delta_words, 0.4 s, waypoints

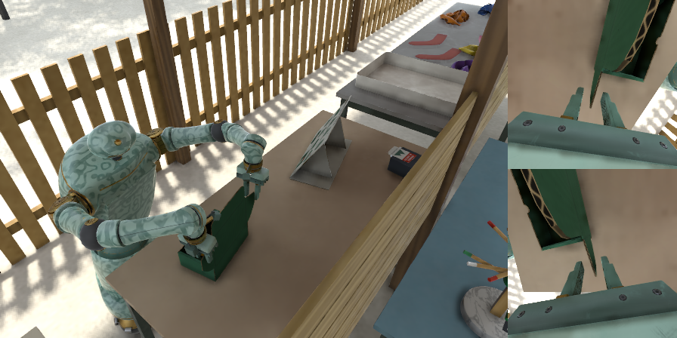R -187 978 725, 6 99 13, 88 1 -48, 33. L -35 976 1002, -6 99 -13, -88 1 48, 33. Base. Camera 1178, -2 65 76, 100 3 0

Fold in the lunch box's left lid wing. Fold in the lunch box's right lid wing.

R right 0 tipaway 0 close 12 L down 1 tipaway 0 close 12 B500500500
